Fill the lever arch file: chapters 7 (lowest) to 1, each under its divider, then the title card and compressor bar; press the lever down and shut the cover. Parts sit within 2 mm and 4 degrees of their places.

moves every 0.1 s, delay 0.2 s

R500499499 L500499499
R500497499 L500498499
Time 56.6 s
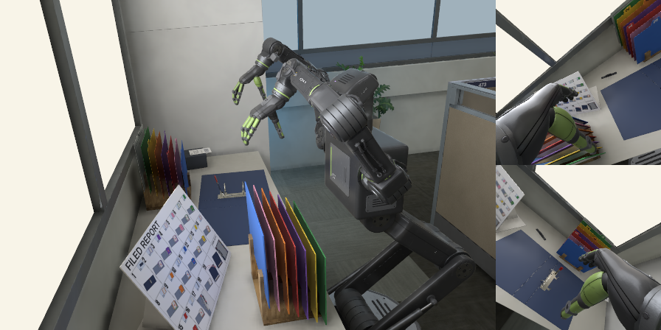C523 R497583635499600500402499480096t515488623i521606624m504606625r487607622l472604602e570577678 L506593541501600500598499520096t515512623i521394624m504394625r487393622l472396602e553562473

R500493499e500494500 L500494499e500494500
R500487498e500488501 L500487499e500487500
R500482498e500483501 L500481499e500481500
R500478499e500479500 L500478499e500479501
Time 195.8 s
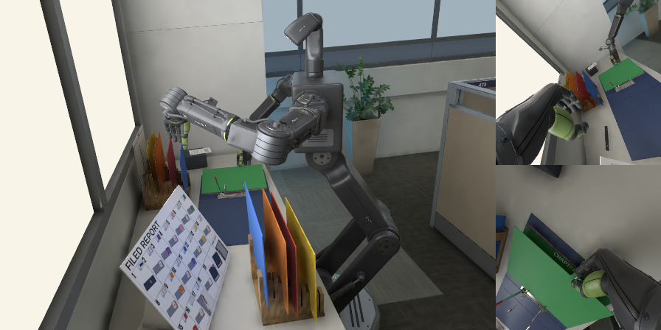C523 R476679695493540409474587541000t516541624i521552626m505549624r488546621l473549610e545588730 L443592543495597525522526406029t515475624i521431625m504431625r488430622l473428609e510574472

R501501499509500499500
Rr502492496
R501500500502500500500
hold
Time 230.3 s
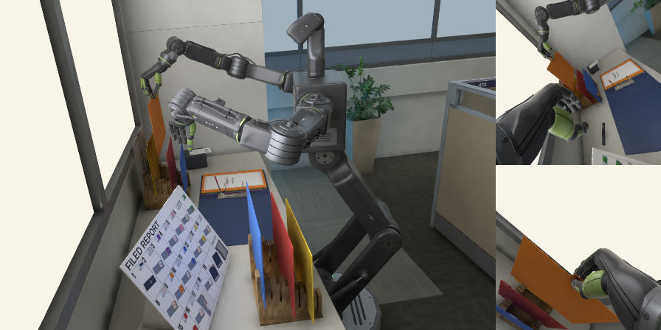C523 R397564641489599499404489473000t517541623i520552625m505550624r488548620l473549609e485554682 L447592538493597525527526407029t515475624i521431625m504431625r488430622l473428609e518573470

R505479501
R503490501501500500500t502532482i497479489m499491495
Rt502533481i498478488m499490494
hold
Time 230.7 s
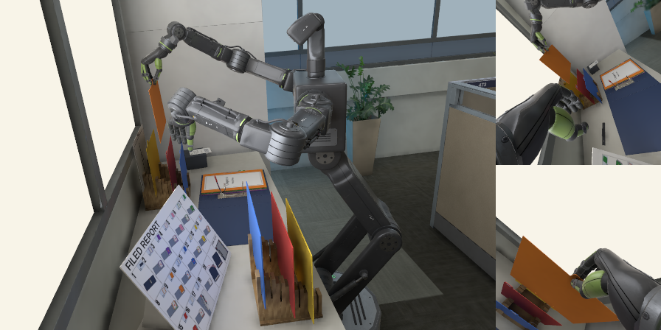C523 R399557641489599500404489473000t517541623i521552625m505550624r488548620l473549609e486549679 L447592538493597525527526407029t515475624i521431625m504431625r488430622l473428609e518573470

Rt502534480r500499500
Ri499477487
hold
hold
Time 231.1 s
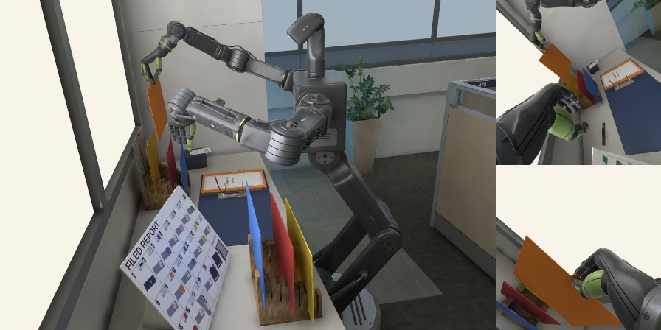C523 R399557642489599500404490473000t516542623i520552625m502550624r488548620l473549609e486549679 L447592538493597525527526407029t515475624i521431625m504431625r488430622l473428609e518573470

R504503504499501498500
R508508509498504496500
R512514515496507493500
R516520520495510489500
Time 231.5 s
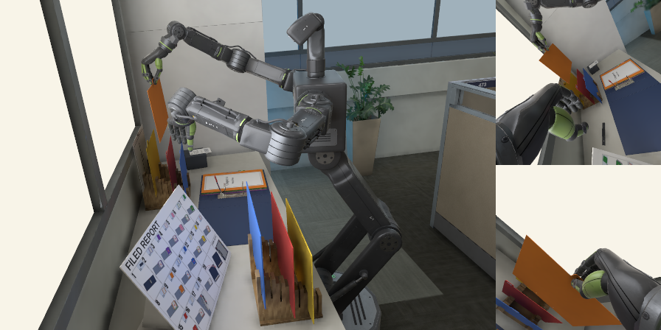C523 R400559643492600499403492475000t516542623i520552625m502550624r488548620l473549609e486550680 L447592538493597525527526407029t515475624i521431625m504431625r488430622l473428609e518573470

R521527525494513486500t501534481i499476487m503490494
R524533529494516484500
R526535531493517482500e508514524
R527536532493517481500
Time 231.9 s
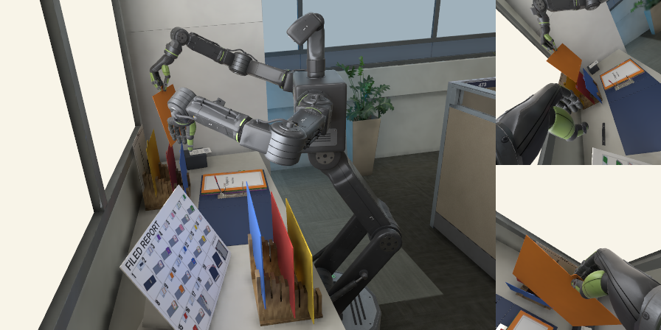C523 R409571652510599490401509494000t516542623i520552625m502550624r488548620l473549609e488556690 L447592538493597525527526407029t515475624i521431625m504431625r488430622l473428609e518573470

R527536533493517482500
R527538532493517482500
R528537532493517481500
R528537532493517481500t500534481m503489494r500500501
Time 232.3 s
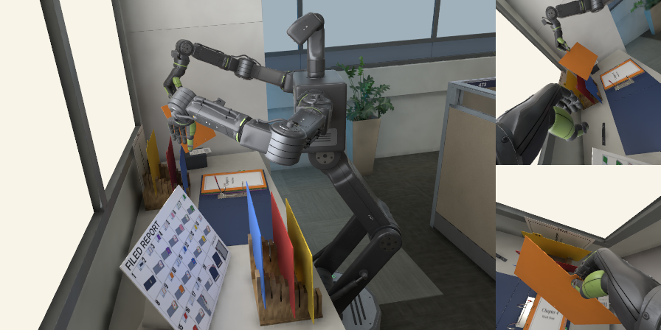C523 R421587665531591474408536516000t516542623i520552625m502549623r488548620l473549609e494564701 L447592538493597525527526407029t515475624i521431625m504431625r488430622l473428609e518573470

R528538532493517482500
R528538532492517483500e518519521
R527539530491517484500m500490494r500498499e521518521
R527540528489517485500
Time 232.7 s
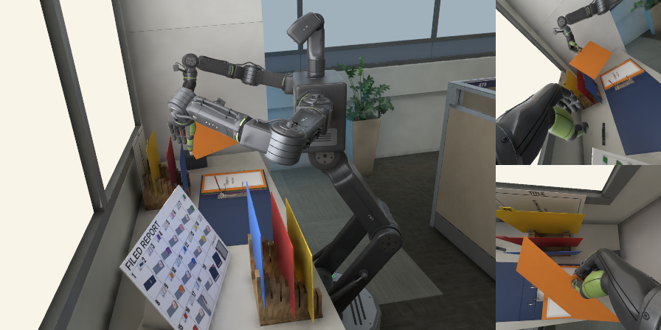C523 R433603677545577454428561532000t516541623i520552625m505550624r488548621l473549609e501573711 L447592538493597525527526407029t515475624i521431625m504431625r488430622l473428609e518574470

R527542525488518487500
R527544523487519489500m503489493r500499500
R527544521486519491500
R527545520486519491500
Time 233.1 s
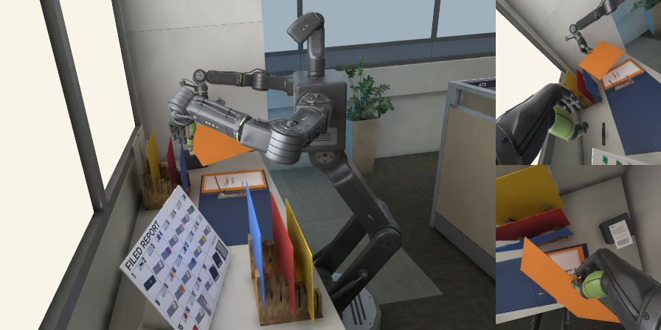C523 R446624688540554426453581535000t516541623i520552625m503549623r488548621l473549609e513583720 L447592538493597525527526407029t515475624i521431625m504431625r488430622l473428609e518573470

R527545520486519491500
R527545519485519491500
R526544517486519492500
R524542514488517493500e520511506
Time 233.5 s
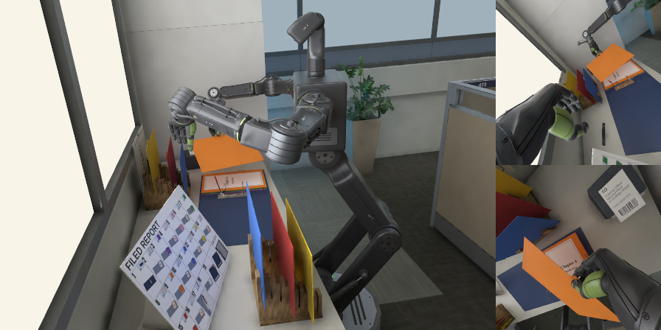C523 R456643696522531408473593525000t516541623i520552625m503549623r487548621l473549609e527591726 L447592538493597525527526407029t515475624i521431625m504431625r488430622l473428609e518573470

R521539509490514494500e513510503
R516536504492511495500
R510528499495506497500
R506521496498503499500
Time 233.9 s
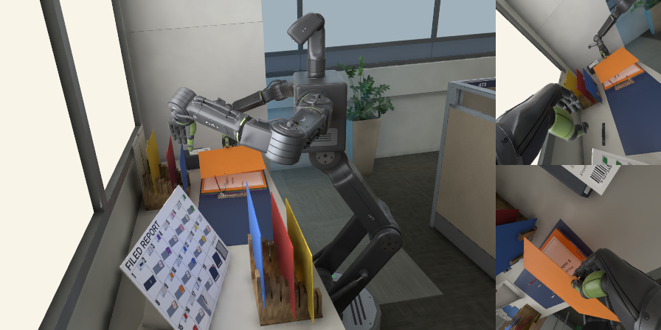C523 R463657699506517402485597516000t516541624i520552625m503549623r487548621l473549609e534596727 L447591538493597525527526407029t515475624i521431625m504431625r488430622l473428609e518573471

R503513495
R502508496
R501503498
Rt499534480m502490494r500498499
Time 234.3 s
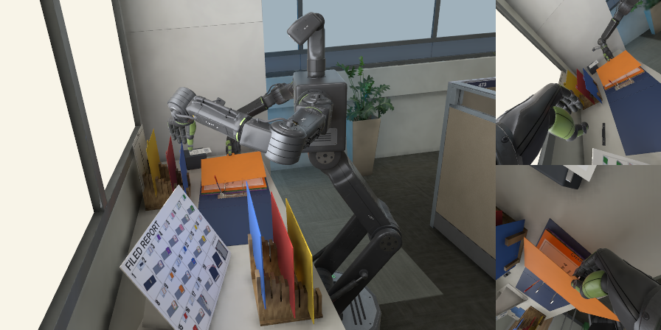C523 R464665697504515401486598515000t516541624i520552625m503549623r487548621l473549609e533599726 L447592538493597525527526407029t515475624i521431625m504431625r488430622l473428609e518573471

hold
hold
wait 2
R501499498
hold
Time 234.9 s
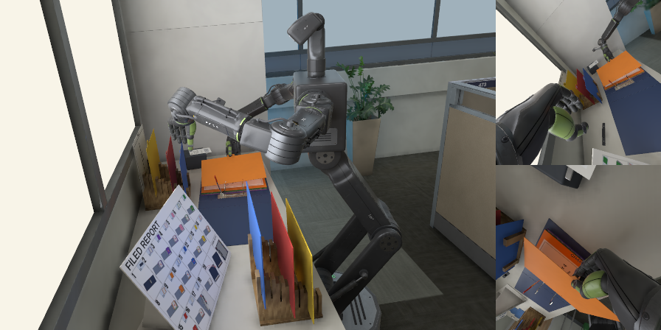C523 R464665697504516401486598515000t515541623i520552625m503549623r487548621l473549609e533599726 L447592538493597525527526407029t515475624i521431625m504431625r488430622l473428609e518573471

hold
hold
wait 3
R501499500498501501500
R501499500496501502500
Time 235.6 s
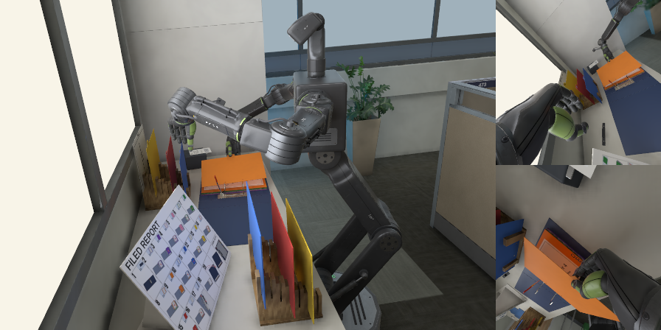C523 R464665697504516401486598515000t515541623i520552625m503549623r487548621l473549609e533599726 L447592538493597525527526407029t515475624i521431625m504431625r488430622l473428609e518573471

R502500497495501503500t498534481i498476487r501499500
R502500494495501503500
R502500493496501502500
R502499493
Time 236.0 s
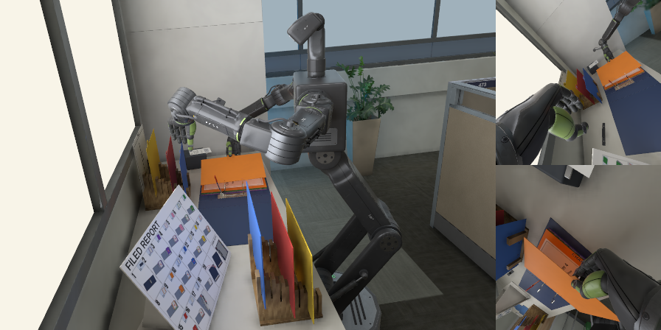C523 R464665696502511401483598510000t515541624i521551625m503549623r487548621l473549609e534601726 L447592538493597525527526407029t515475624i521431625m504431625r488430622l473428609e518573471

R502499495
hold
hold
hold
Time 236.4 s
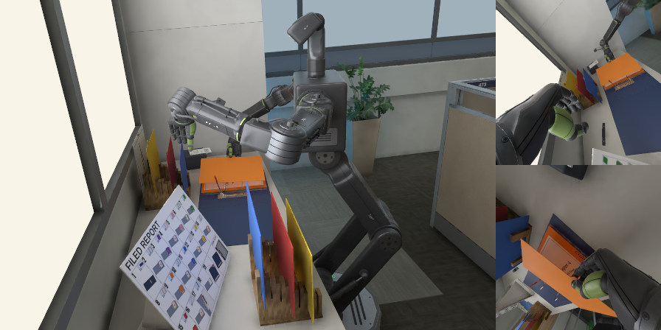C523 R464665694501508400482598508000t515540624i521551625m503549623r488548622l473549609e535601726 L447592538493597525527526407029t515475624i521431625m504431625r488430622l473428609e518573471

hold
Rt498535480r500497499
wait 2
R501502498499499498500
R501505497498498496500
R500505497498499496500
R500504499499499497500
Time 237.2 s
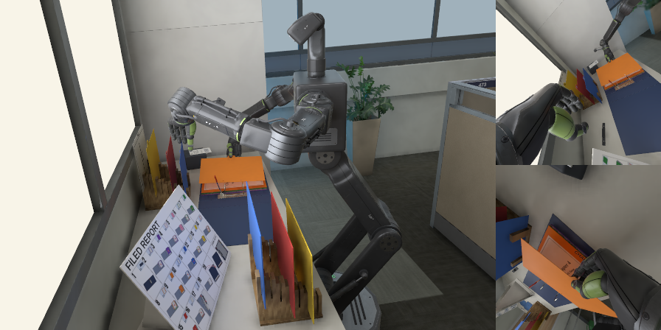C523 R464667694503507400485599506000t515540624i521551625m503549623r487548622l473549609e533602725 L447592538493597525527526407029t515475624i521431625m504431625r488430622l473428609e518573471

R501505500
R501507501500500500500
R501509501
R501509500501500500500
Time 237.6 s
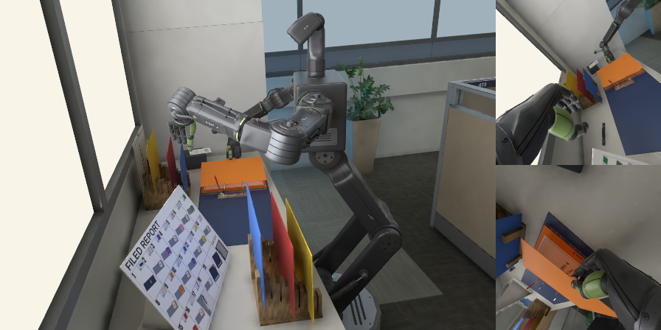C523 R464669694504506400487599505000t515540624i521551625m503549623r487548622l473549609e531605723 L447592538493597525527526407029t515475624i521431625m504431625r488430622l473428609e518573471

R501507500506500501500
R500506500511500501500
R501506500517500501500
R501506499521500501500
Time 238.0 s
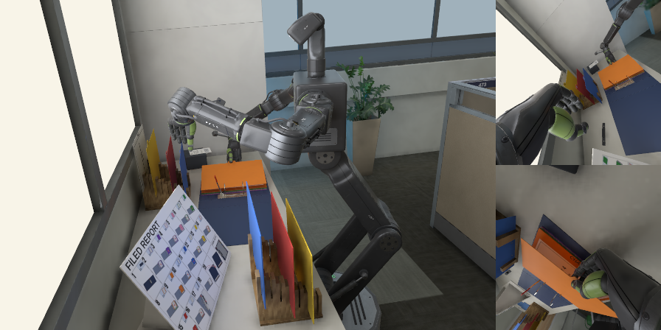C523 R464673694504512401487598511000t515540624i521551625m503549623r487548622l473549609e531604724 L447592538493597525527526407029t515475624i521431625m504431625r488430622l473428609e518573471

R501504499522500501500r501496498
R501504499521500501500e503483506
R500503498519500502500
R500501498515500502500
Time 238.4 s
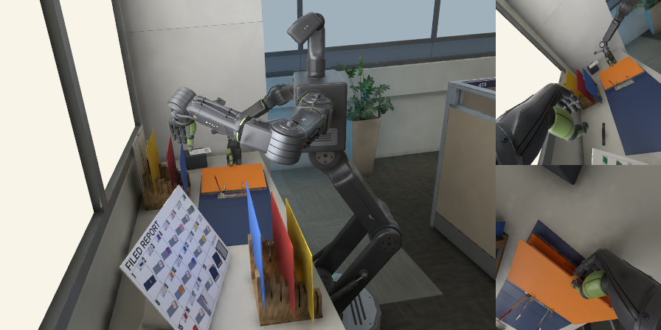C523 R464677694503540409486591540000t515541624i521551625m503550624r487549622l473549609e534597727 L447592538493597525527526407029t515475624i521431625m504431625r488430622l473428609e518573471

R501500499508501501500
R501500500503501500500
hold
Rt498534481i497475486m503488493r501494497
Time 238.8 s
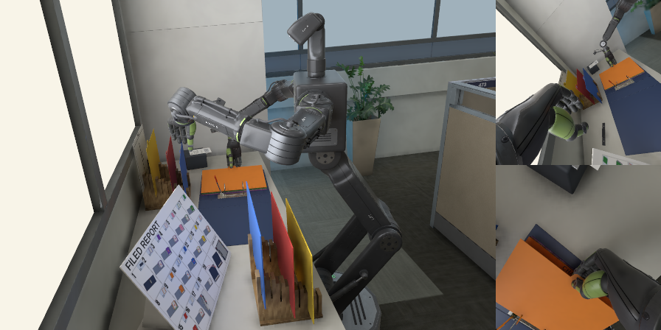C523 R464678694502555417485583554000t515541624i521552625m503550624r487549622l473549609e535595728 L447592538493597525527526407029t515475624i521431625m504431625r488430622l473428609e517573471

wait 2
R501500500t499534481m504487492r502495498
hold
R501500500
hold
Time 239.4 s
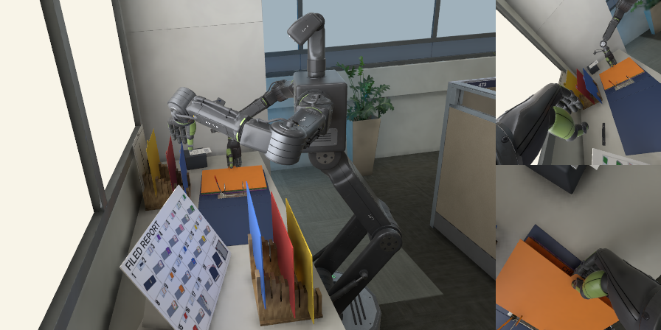C523 R464679694502555417485583554000t514541624i521552625m502550624r487549622l473549609e534595728 L447592538493597525527526407029t515475624i521431625m504431625r488430622l473428609e517573471

hold
R502499500
R503499501t498526487i498481490m503490494r501495498
R503500501501501500500t499509496i499493497m501497498r500498499
Rt500499500i500501500m499501500r500501500l500501500
Rt500497500i500503500m497503500r500504500l500504500
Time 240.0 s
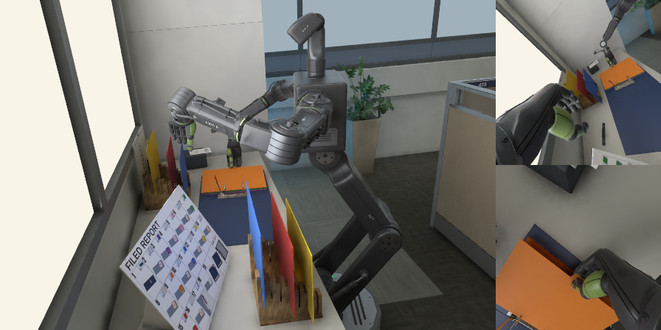C523 R465679694502555417486583554000t515540624i521552625m505550624r487549623l473549609e535595728 L447592538493597525527526407029t515475624i521431625m504431625r488430622l473428609e517573471

Rt500496500i500505500m499505500r500504500l500505500
Rt500493501i500507500m500509500r500510500l500510500
Rr501508499l500507500
Rt500498501i500503500m501504501r501507499l500506500
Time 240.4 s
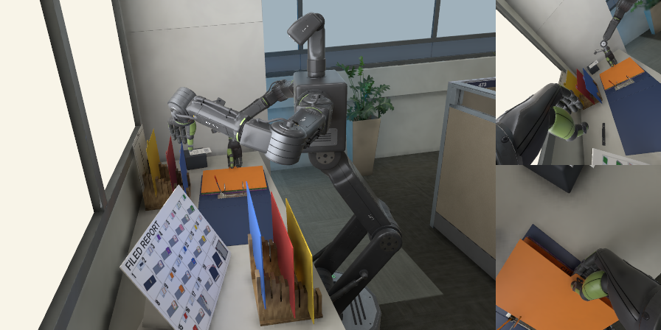C523 R465679694501556417486582555006t515535624i521557625m502556624r487554623l473555609e535595728 L447592538493597525527526407029t515475624i521431625m504431625r488430622l473428609e518573471

R500497502501500500500l500505500
R499492518503500500500
R498486532505500501500m501500500
R498477524505499502500
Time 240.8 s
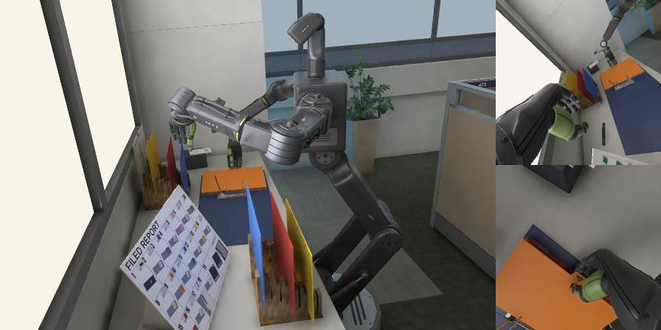C523 R464678697502557418486581557012t515533625i521561625m503560625r488561622l473562609e535594728 L447592538493597525527526407029t515475624i521431625m504431625r488430622l473428609e518573471

R497470505504497502500
R491463488505495505500
R486460477507492508500
R480461467508488512500
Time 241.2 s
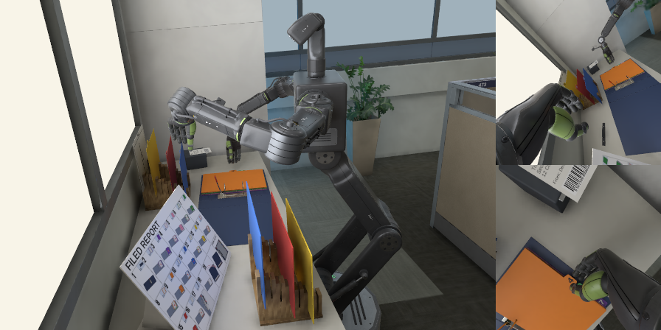C523 R463668703502562422482577561012t515533625i521561625m504561625r488561622l473563609e538590730 L447592539493597525527526407029t515475624i521431625m504431625r488430622l473428609e518573471

R476463459508485514500
R474464454508483515500
R473464453508483516500e477498493
R474465452508483516500e472498490
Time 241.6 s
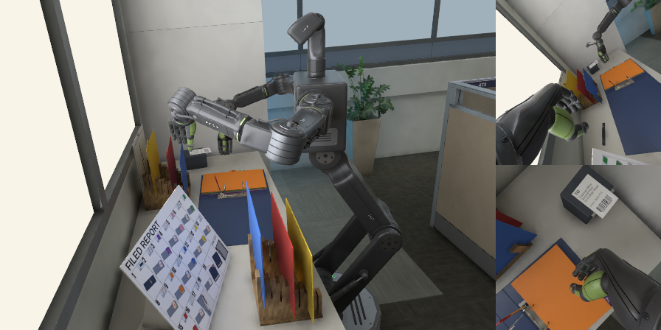C523 R452651686504573432454561564012t515533625i521561625m504561625r488561622l473563609e534588729 L447592538493597525527526407029t515475624i521431625m504431625r488430622l473428609e517573471

R474466451509483515500e468499487
R474468451510483514500e463497483
R473468451510484514500
R473470450511484513500
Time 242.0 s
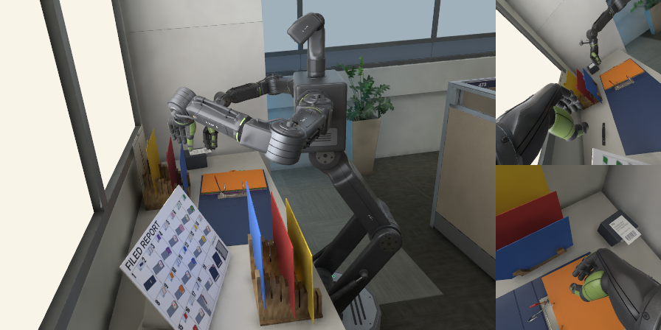C523 R442638668503582443430542557012t515533625i521561625m504561625r488561622l473563609e520587723 L447592538493597525527526407029t515475624i521431625m504431625r488430622l473428609e518573471

R472471449511484513500
R473471449511484512500
R474472450512484512500e461488463
R474472450512484512500e464485461
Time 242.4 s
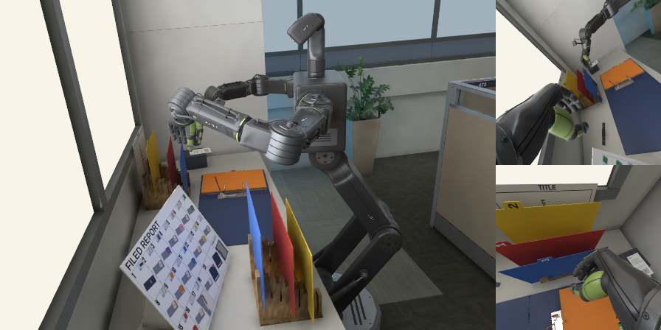C523 R429626647498591458412518543012t515533625i521561625m504561625r488561622l473563609e502585711 L447592538493597525527526407029t515475624i521431625m504431625r488430622l473428609e518573471

R475472450511483513500e468484460
R477474452512483513500
R479475455512484513500
R481477456512484513500
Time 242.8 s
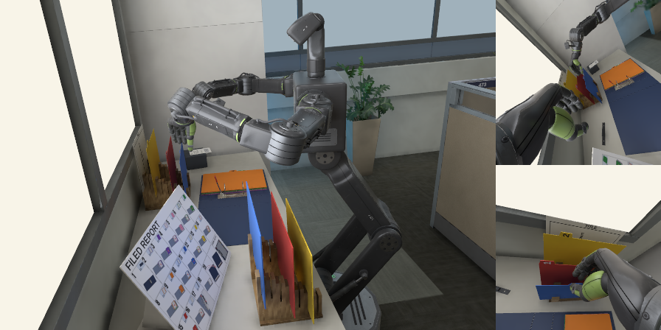C523 R415613623489597476402493517012t515533625i521561625m504561625r488561622l473563609e488578694 L447592538493597525527526407029t515475624i521431625m504431625r488430622l473428609e518574471

R483479459512485512500
R486481464511487511500e488485466
R489485470509488510500
R493488479507491507500
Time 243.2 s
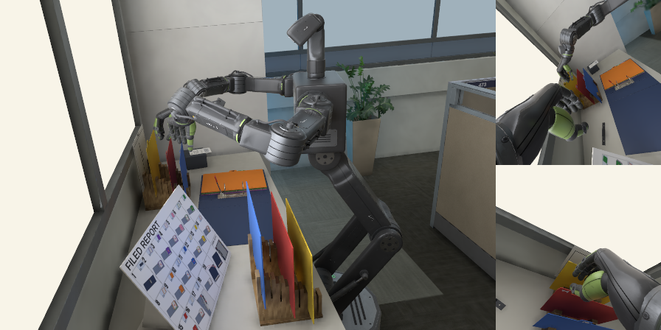C523 R406604606477597491403476493012t515533625i521561625m504561625r488561622l473563609e481572679 L447592538493597525527526407029t515475624i521431625m504431625r488430622l473428609e518574471

R496493488504495505500
R498495495501497503500
R500498500500499501500
hold
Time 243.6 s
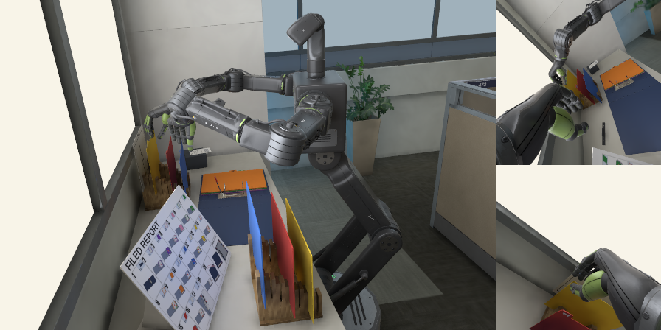C523 R403601599470595495407470482012t515533625i521561625m504561625r488561622l473563609e479570673 L447592538493597525527526407029t515475624i521431625m504431625r488430622l473428609e518574471

R502499501
hold
hold
hold
R502499502
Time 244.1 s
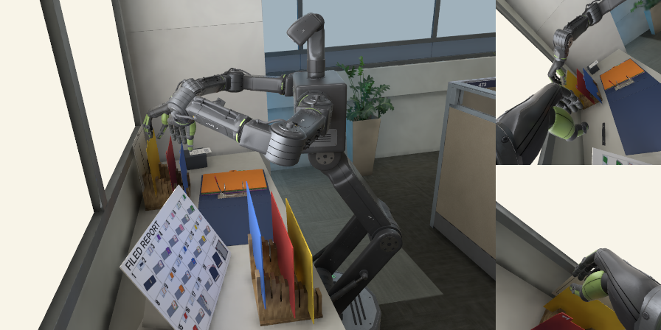C523 R403601599470595495407469481012t515533625i521561625m504561625r488561622l473563609e479570673 L447592538493597525527526407029t515475624i521431625m504431625r488430622l473428609e518574471

hold
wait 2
B499501500
B496505500
B492510499
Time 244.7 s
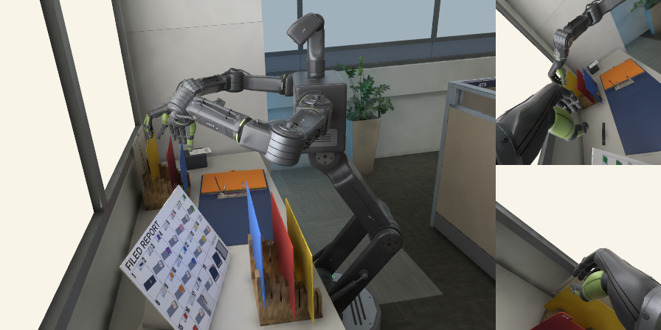C523 R403601599470595495407469481012t515533625i521561625m504561625r488561622l473563609e479570673 L447592538493597525527526407029t515475624i521431625m504431625r488430622l473428609e518574470

B487516499
B483522499
B479527499
B475531499
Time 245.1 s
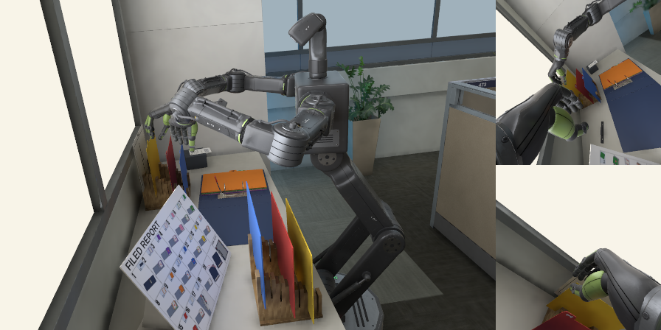C523 R407601595470595495407470482012t515533625i521561625m504561625r488561622l473563609e484570667 L451592534494597525527526407029t515475624i521431625m504431625r488430622l473428609e522574464

B471536498
B468540498
B466544498
B463547498
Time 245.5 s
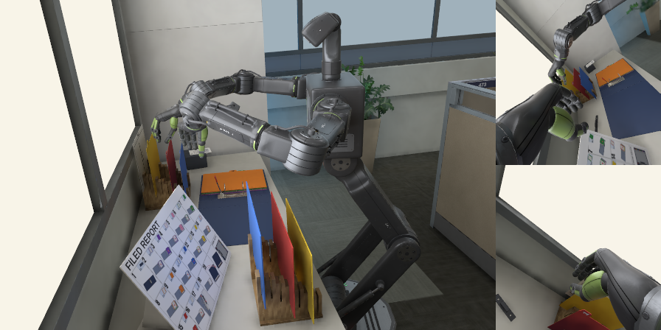C523 R419601578470595495406469482012t515533625i521561625m504561625r488561622l473563609e495570651 L462592516494597525526526407029t515475624i521431625m504431625r488430622l473428609e533574448

B461550498
B458552498
B457554497
B456556497
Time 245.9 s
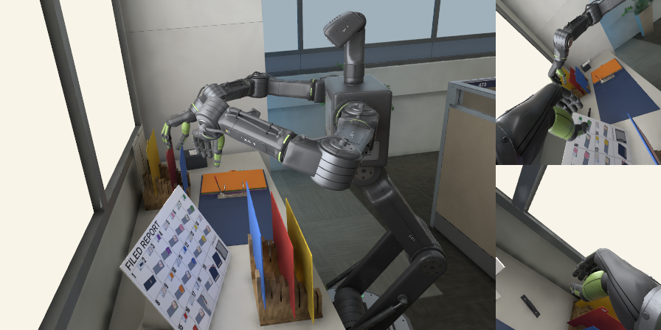C523 R432601559470595496406469483012t515533625i521561625m504561625r488561622l473563609e511570629 L475592497494597525526526407029t515475624i521431625m504431625r488430622l473428609e547574426

B455557497
B454557497
B455557497
B456557498
